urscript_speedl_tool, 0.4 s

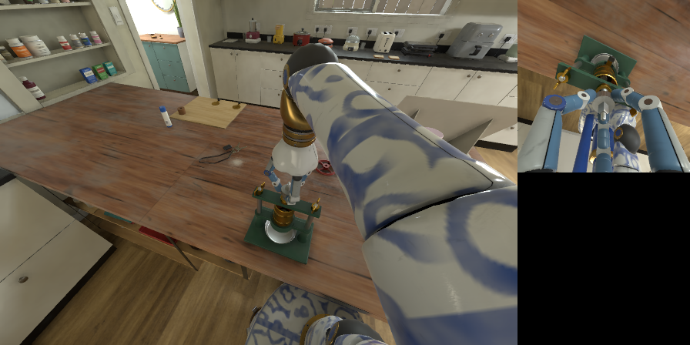R 70 333 264, 0 100 -1, 89 0 -45, 25, tips 0 -21 146, 18 10 146, -18 10 146. Base. Head 20 46. Camera 557, 0 72 70, 100 0 0

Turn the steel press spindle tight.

speedl(in_tool([-0.001, 0.000, 0.003, 0.01, 0.00, 1.14]), a=5)
rq_move(205)
set_thumb([0.000, -0.051, 0.024])
set_index([0.068, 0.037, 0.043])
set_middle([-0.067, 0.036, 0.040])
set_base([0.000, 0.000, 0.000])
set_head([0.00, 0.00])
